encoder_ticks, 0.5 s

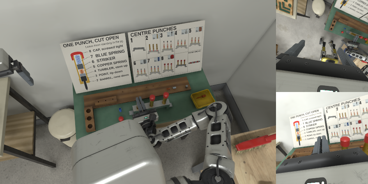R joints 66 39 -114 119 -35 -91 -67, 486 -139 166, 100 -1 -3, -1 -100 0, 4. L joints 145 23 -129 50 -45 113 -161, 472 254 540, 0 0 -100, 0 -100 0, 110. Torso joints 467. Base. Camera 102 -10 1024, 44 -14 -89, -31 -95 0
2805,2495,745,3397,1649,1010,1285,4,3694,2308,578,2613,1537,3337,212,110,467,0,0,2048

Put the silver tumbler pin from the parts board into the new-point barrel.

2801,2493,744,3393,1646,1009,1288,23,3694,2308,578,2613,1537,3337,212,110,467,0,0,2048
